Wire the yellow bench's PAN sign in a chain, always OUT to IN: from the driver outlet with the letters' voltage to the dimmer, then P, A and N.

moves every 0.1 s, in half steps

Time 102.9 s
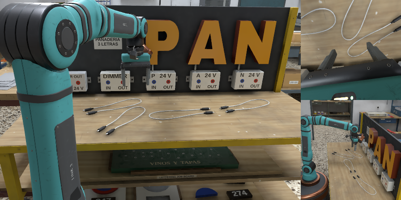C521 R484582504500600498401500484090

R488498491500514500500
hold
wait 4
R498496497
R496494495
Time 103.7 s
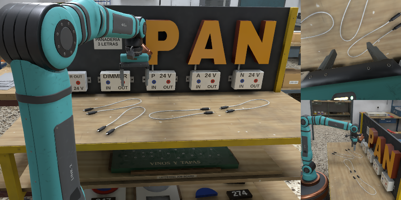C521 R483582504500600498401500488090

hold
hold
hold
R498498497500500500490
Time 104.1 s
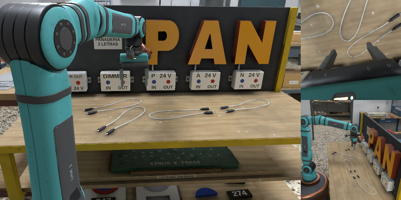C521 R483582503500600498401500488090

R484498495497504500500
R467500492494510499484
R442502488489524498500
R424504484483538500490
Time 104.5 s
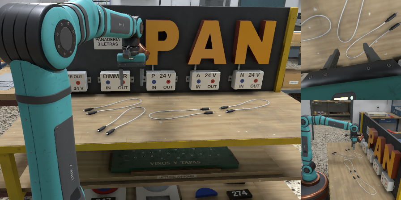C521 R479582503500600496400500493070

R410508482474552502500
R406510480469562505491
R406512480466568508500
R407510482466572511490
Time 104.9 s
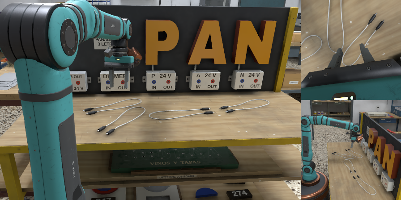C521 R465584500495598482403500523051

R407510482465574513500
R405510483467574517491
R401512484470574520500
R398516486472572523500
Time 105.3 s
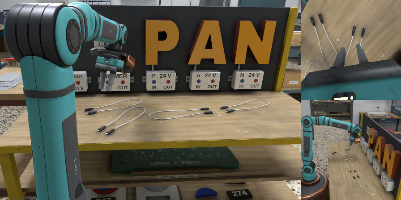C521 R450586498478593470419500559032

R402530488477564522500
R411544491481556521500
R437550492487538517500
R462550496493524510500
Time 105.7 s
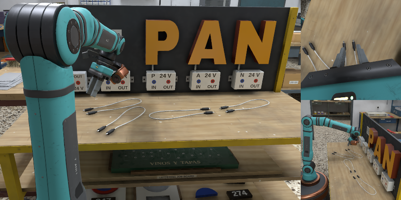C521 R436592496459586470441501581032

R483536497
hold
hold
hold
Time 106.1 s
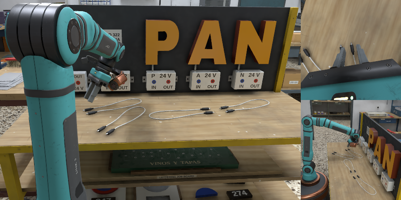C521 R434597496456585471445500584032

hold
R499506498
R498516497501502502500
R498532497
R500540497
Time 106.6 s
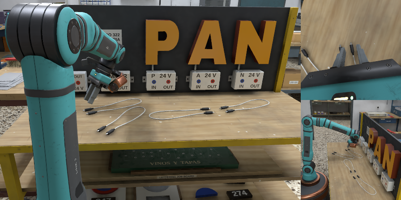C521 R434599496455585471446500584032

R500542497
R500534497
R499522498
hold
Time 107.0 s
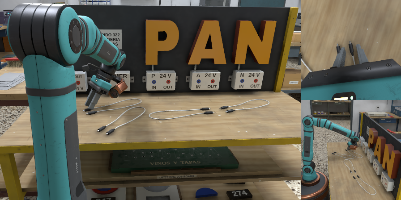C521 R434605496455585471446500584032

hold
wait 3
R499500496
R499504496500500497500
R500508497
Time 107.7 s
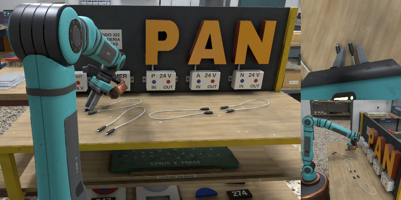C521 R434606496455585471446500584032

R500510497
R500510497
R500510497
R499498498
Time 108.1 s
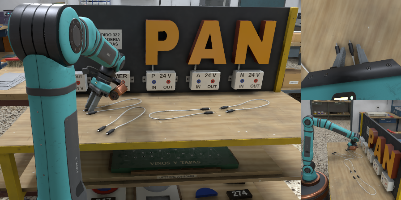C521 R434608496456585471446500584032

hold
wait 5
R500496497500500500468
hold
hold
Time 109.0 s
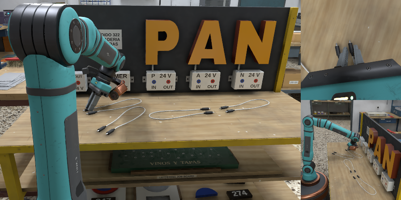C521 R434608496456585471446500584018

hold
hold
hold
R499480498500504500500
R497458500500510500500
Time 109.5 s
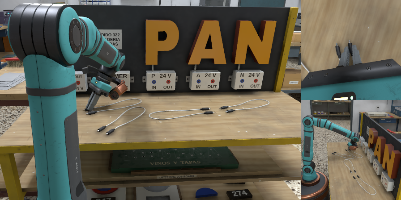C521 R434606496456585472447500585011

R492428503496524498500
R486410505493540498500
R480412510488558497500
R474426512486572498500
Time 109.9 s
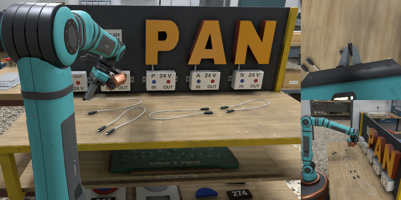C521 R432594497452585479467505594010

R471450514483582497500
R470468517483586500500
R470482517484588502500
R471488519484588505500
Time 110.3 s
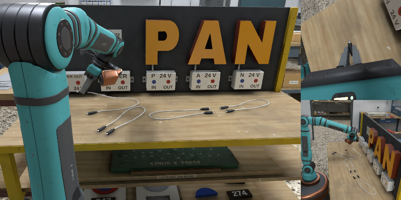C521 R428589500446584495512514598010

R473492517484588505500
R474492519483590507500
R474492519484590509500
R474492519487590512500
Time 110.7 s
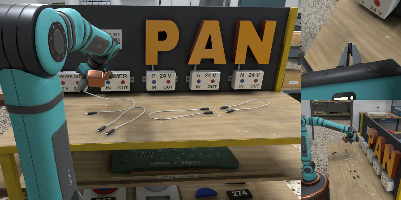C521 R424588504445582514555524580010

R474492519490588513500
R474492519491588514500
R475492523492588516500
R474494532493588518500
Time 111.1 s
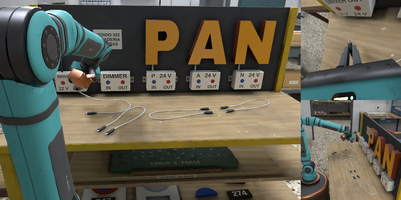C521 R420588507451580535583532544010

R474500549495582516500
R474506566496574515500
R479510570498554511500
R486512565500534507500
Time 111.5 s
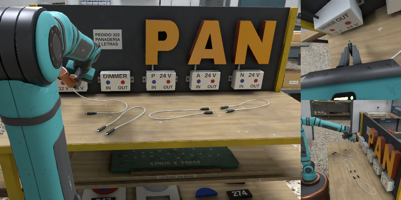C521 R416589517461577550591540510010

R491510549
R497508532
R497502517
hold
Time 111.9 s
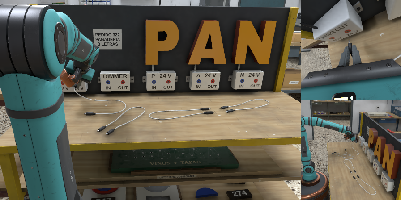C521 R415590522462577552591541506010

hold
hold
hold
R500498507
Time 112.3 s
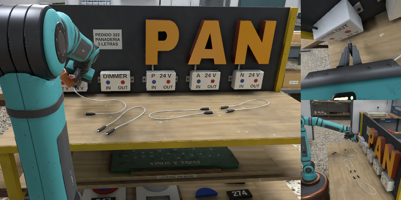C521 R415590523462577552591540506010

R500498517497500500500
R500498527
R500498530
R499498526
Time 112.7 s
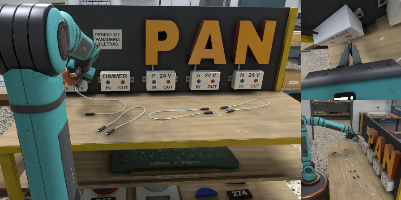C521 R415590527463578551591540506010

R498498521
R499496516
R498496514
R500498513
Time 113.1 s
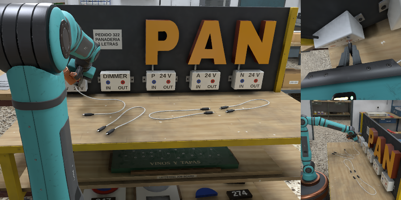C521 R415590530463578550591540506010

R499498516
R499498518503500500500
R497498520506502501500
R499498518
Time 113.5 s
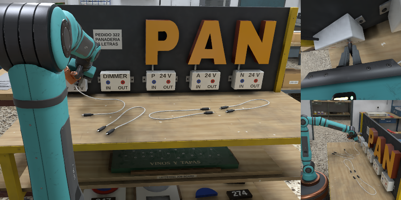C521 R415590531462578550591540506010

R498498514
hold
hold
hold
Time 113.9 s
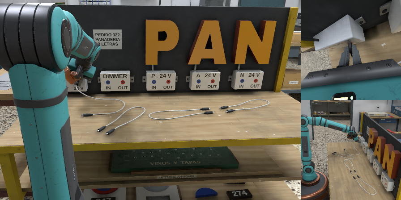C521 R415590531463578550591540506010

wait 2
R498496507503500500500
R497496502
R499496498
R499496496501500502500
hold
R499496496
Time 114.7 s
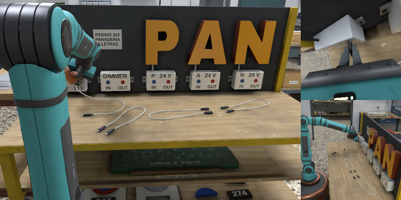C521 R415590531462578550591541506010

hold
hold
R499496496500500500522
hold
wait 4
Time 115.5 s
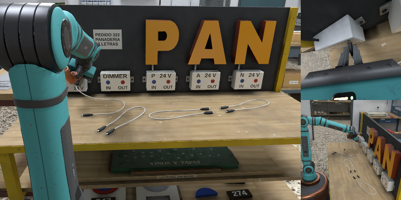C521 R415590531462578550591541506025

hold
hold
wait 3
R505486486502492499500
R513474473500484497500
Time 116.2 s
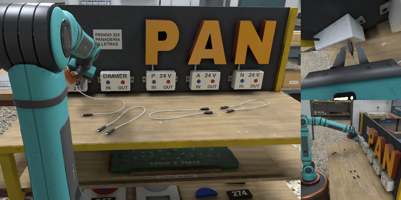C521 R415590531462578550591541506032

R521464457502466493500
R528462447503448490500
R530470440504430489500
R529478439505420486500
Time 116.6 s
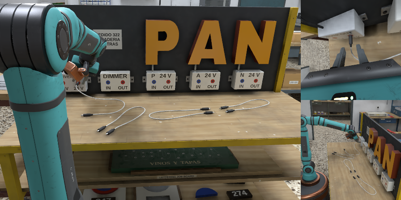C521 R418585524455579542589536528032

R528490440506414488500
R526496444508412487500
R524502448509410488500
R524504448510410490500
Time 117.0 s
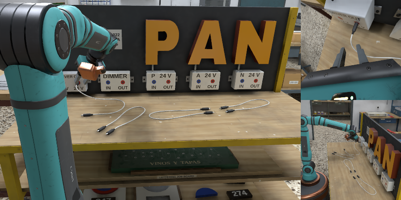C521 R422584515446581521569529567032

R523506451511410492500
R523506451512410493500
R524506452514410495500
R526508451515410497500
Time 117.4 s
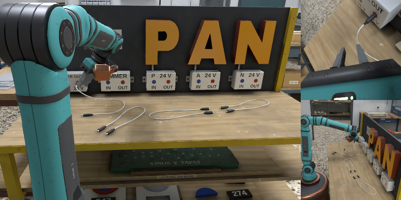C521 R426585508444583500531521593032

R527506453516410498500
R529506451514410499500
R529506451516410501500
R530508450514410502500
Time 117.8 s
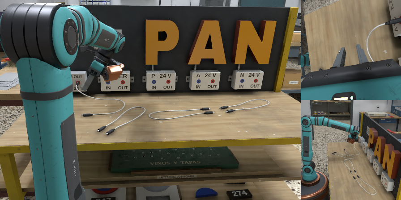C521 R431586501449584481483513598032

R532508446514412505500
R534512445513412508500
R534524448512416509500
R532538452509424508500
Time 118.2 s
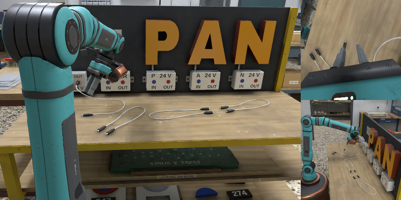C521 R436589493460585465440504580032

R524548465506442505500
R517550475505462504500
R508536487
hold
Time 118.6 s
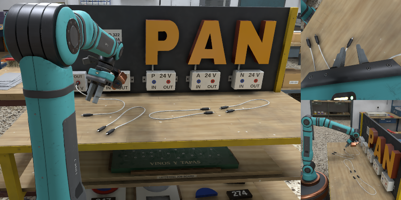C521 R439596488467585458421500562032

hold
R500500497500498500500
hold
hold
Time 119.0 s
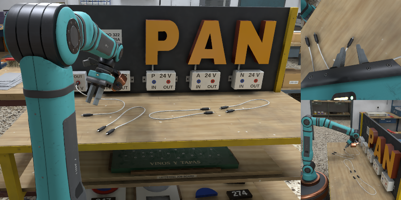C521 R439597488468585458420500560032

hold
R498498497500506500500
R496498495500514500500
R494498492500524500500
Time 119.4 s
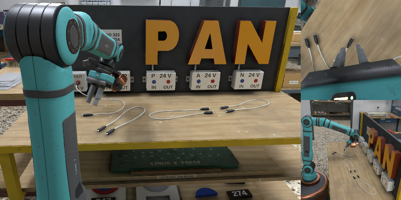C521 R439597488466585459423500563032

R493498488500532500500
R492498486500538500500
R491498484502544499500
R491498484502546499500
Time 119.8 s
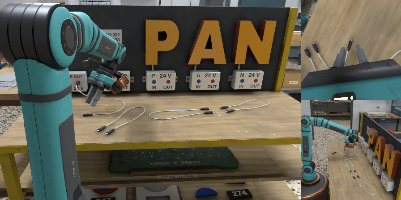C521 R438597486459585467437500578032

R491500484500548500500
R492500486500548500500
R493502488500548500500
R492504486500548500500
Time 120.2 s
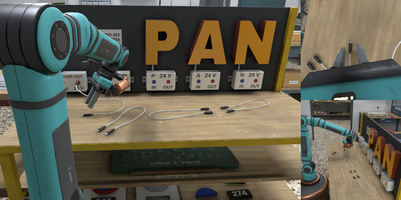C521 R437598484451585478459500591032

R492508486500546500500
R493526488500538500500
R497540492502526499500
R498546494502516499500
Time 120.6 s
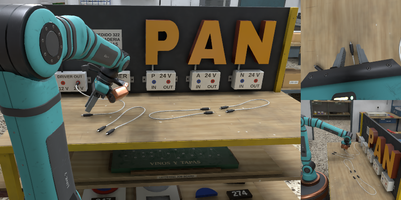C521 R436601483448585488477500597032

R499540496
R499528496
R500516497
hold
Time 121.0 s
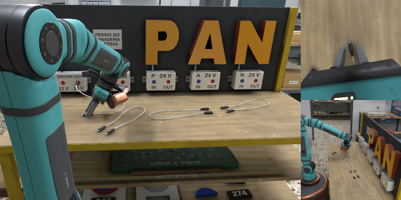C521 R436607482448585490480500598032

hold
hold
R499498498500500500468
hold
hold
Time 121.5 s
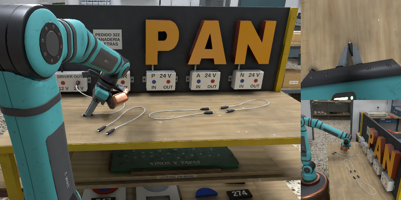C521 R436607482448585490480500598011

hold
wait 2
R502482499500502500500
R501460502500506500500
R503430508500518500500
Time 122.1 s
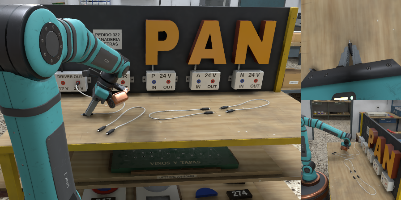C521 R436605483448585490481500598011

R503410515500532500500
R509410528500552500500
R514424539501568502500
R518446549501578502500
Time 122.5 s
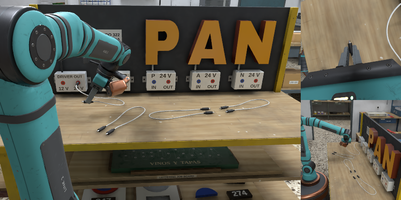C521 R437592486447585502504500600011

R522468551501584502500
R522482553501586502500
R524488552501586502500
R525490551501586502500
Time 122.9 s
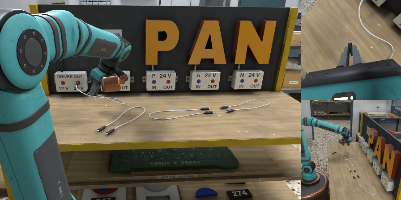C521 R440589494452585522542501591011

R527492550503588500500
R530490550503588500500
R531490552503588500500
R531492559503586500500
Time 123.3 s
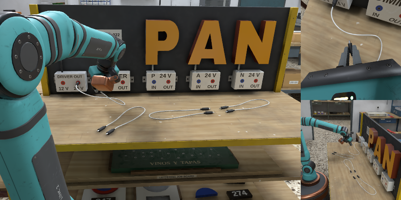C521 R445588503469584544582501557011

R532494566503584500500
R527500580503574500500
R522506591503562500500
R514512587502542499500
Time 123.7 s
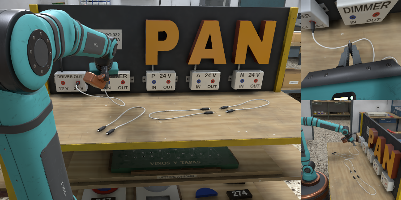C521 R449588515490584553598500518011

R508512571502526499500
R501508549
R500506530
hold
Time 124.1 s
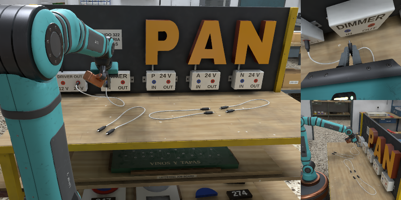C521 R450590524496584554600500507011

hold
hold
hold
R498496507498500501500
R497496517496500501500
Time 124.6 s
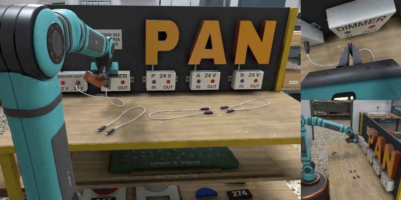C521 R450590526496584554600500507011

R498496524
R497498527
R498498524
R497496520
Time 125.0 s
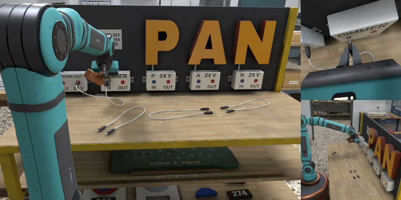C521 R450590530496585553600500507011

R499496516
R498496514
R498498514
R499498516
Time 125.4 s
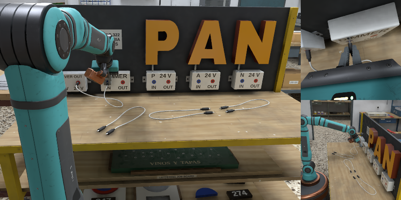C521 R450590532496585552600500507011

R497498517503500500500
R499498518506500501500
R497498517
hold
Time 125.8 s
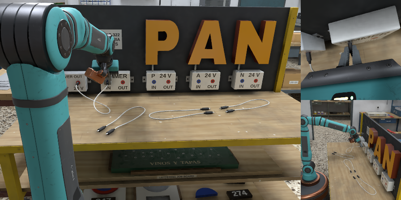C521 R450590534496585552600500507011

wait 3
R499498506
R500498503503500500500
R499498498
R499498496
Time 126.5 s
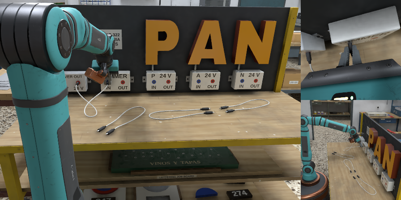C521 R450590534496585552600500507011

hold
hold
hold
R499496496498500501521
